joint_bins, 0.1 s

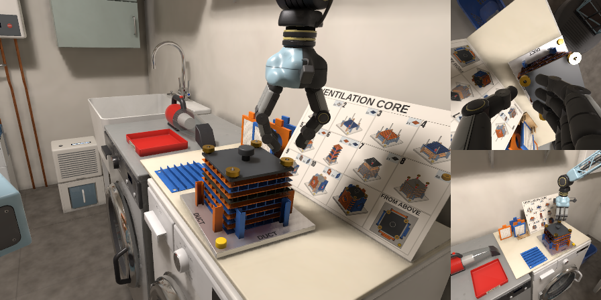R joints 52 27 35 109 -19 51 -134, 616 -244 213, 0 0 -100, -60 80 0, 34, tips 0 -29 176, 30 27 178, 0 29 178, -30 26 178. Torso joints 530. Base. Camera 92 -519 402, 71 60 -36, 65 -76 3

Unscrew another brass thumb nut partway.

121 126 120 128 133 127 160 58 128 128 128 128 128 128 128 128 128 128 128 128 128 128 128 128
